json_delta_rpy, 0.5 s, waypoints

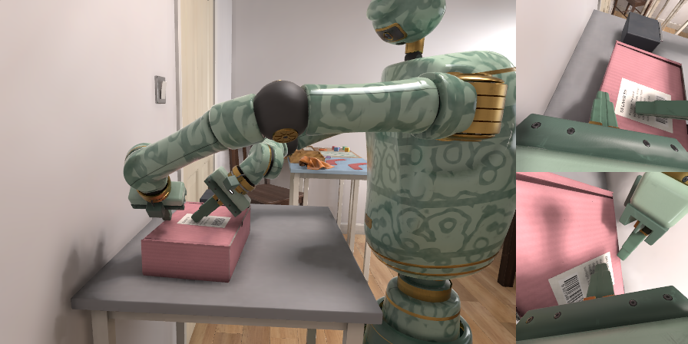R 571 54 95, 75 2 -66, 66 0 75, 0. L 645 58 96, 4 -72 -69, -100 -5 -1, 0. Base. Camera 397 861 369, 4 -98 -20, -100 -5 2

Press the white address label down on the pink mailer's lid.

{"right": {"position": {"x": -22.7, "y": -0.3, "z": -2.7}, "rotation": {"roll": 0.0, "pitch": 0.4, "yaw": 0.0}}, "left": {"position": {"x": -0.1, "y": 0.6, "z": -5.1}, "rotation": {"roll": 0.5, "pitch": 0.2, "yaw": 0.0}}, "base": {"forward": 0.1, "left": -0.1, "turn_left": 0.0}}
